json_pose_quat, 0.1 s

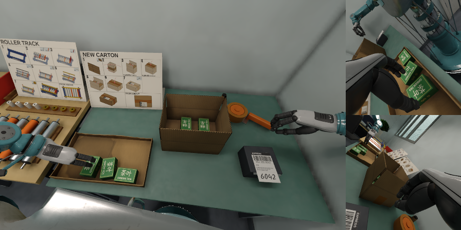R 463 -287 207, 13 40 -91, 27 86 42, 6, tips 15 37 124, 21 57 126, 4 58 125. L 237 396 102, 14 1 -99, -10 100 0, 71, tips 15 -4 125, 21 -89 125, 4 -90 125. Base. Head 12 52. Camera 132 15 624, 60 13 -79, 21 -98 0
{"right": {"position": [0.463, -0.287, 0.207], "rotation": [0.033, 0.148, 0.965, 0.214], "gripper": 0.006, "thumb": [0.015, 0.037, 0.124], "index": [0.021, 0.057, 0.126], "middle": [0.004, 0.058, 0.125]}, "left": {"position": [0.237, 0.396, 0.102], "rotation": [0.072, -0.048, 0.996, 0.001], "gripper": 0.071, "thumb": [0.015, -0.004, 0.125], "index": [0.021, -0.089, 0.125], "middle": [0.004, -0.090, 0.125]}, "base": [0.000, 0.000, 0.000], "head": [0.210, 0.908]}

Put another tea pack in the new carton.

{"right": {"thumb": [0.015, 0.036, 0.124], "index": [0.021, 0.058, 0.125]}, "left": {"position": [0.243, 0.395, 0.076], "rotation": [0.072, -0.048, 0.996, 0.002], "gripper": 0.066, "thumb": [0.015, -0.006, 0.125], "index": [0.021, -0.087, 0.125], "middle": [0.004, -0.089, 0.125]}, "head": [0.208, 0.907]}
